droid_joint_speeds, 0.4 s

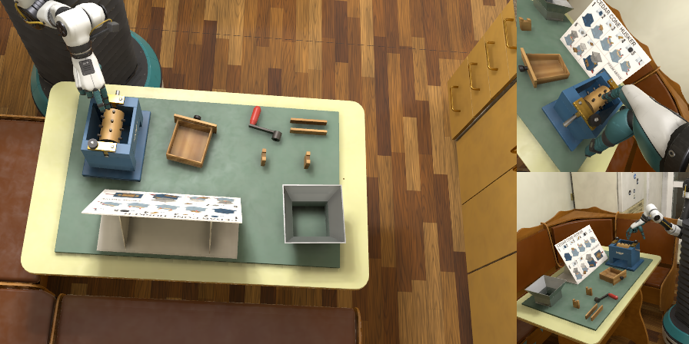R joints 9 -1 123 -23 -99 28, 413 -291 221, 1 0 -100, 79 -61 0, 96, tips 15 -12 123, 23 102 126, 6 106 126, -10 40 66, -21 40 59. Torso joints 399. Base. Camera 1145 -796 1817, -13 33 -94, 83 54 8

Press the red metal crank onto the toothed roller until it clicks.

[0.23, 0.09, -0.21, 0.18, 0.15, -0.09, 0.23, 0.000, 0.043, 0.002, 0.000, -0.038, 0.003, 0.000, -0.037, -0.003, 0.000, 0.000, 0.000, 0.000, 0.000, 0.000, 0.000, 0.000, 0.000, 0.000]
